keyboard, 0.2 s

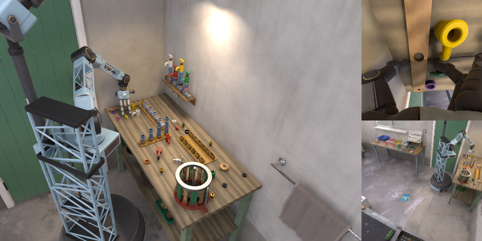R -436 1278 1886, -8 100 -4, 40 0 -91, 55, tips 0 -40 163, 30 124 157, 0 38 166, -30 121 161. Base. Camera 1291, 3 59 80, 100 -5 0

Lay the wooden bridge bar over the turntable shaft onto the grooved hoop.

> f3 x6 index 0 0 -1 middle 0 -1 -2 ring 0 0 -1
